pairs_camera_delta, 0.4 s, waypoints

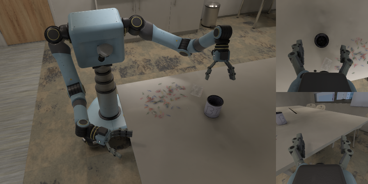R -49 240 939, 93 29 -20, -35 63 -69, 104. L 410 -61 1042, 2 98 22, -100 1 2, 104. Camera 1614, -2 -74 -67

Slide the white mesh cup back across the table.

done
